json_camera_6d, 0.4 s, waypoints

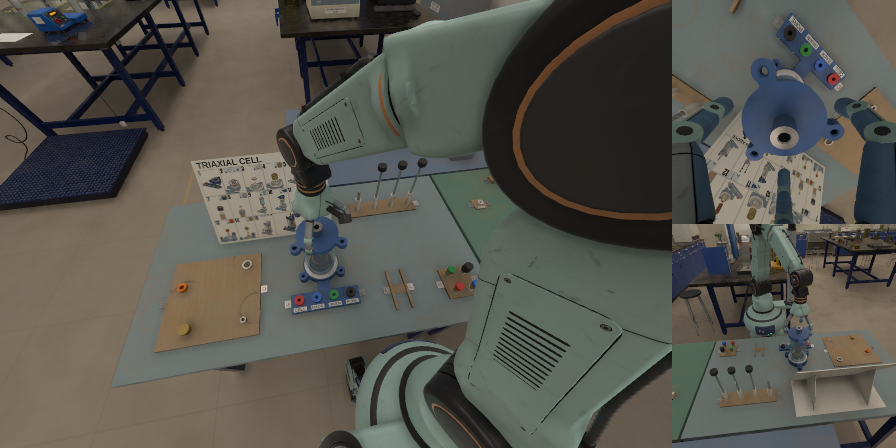R -50 8 581, 0 57 82, -94 29 -20, 124, tips 0 -70 147, 60 35 146, -61 35 147. Base. Camera 718, 0 -57 -82
{"arm": {"position": [-0.050, 0.008, 0.581], "rotation": [0.346, 0.773, -0.531, -0.938, 0.286, -0.196], "gripper": 0.124, "thumb": [0.000, -0.070, 0.147], "index": [0.060, 0.035, 0.146], "middle": [-0.061, 0.035, 0.147]}, "base": [0.000, 0.000, 0.000]}

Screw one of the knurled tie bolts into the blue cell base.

{"arm": {"position": [-0.050, -0.002, 0.566], "rotation": [0.338, 0.772, -0.538, -0.941, 0.273, -0.200], "gripper": 0.124, "thumb": [0.000, -0.070, 0.147], "index": [0.060, 0.035, 0.146], "middle": [-0.061, 0.035, 0.147]}, "base": [0.000, 0.000, 0.000]}
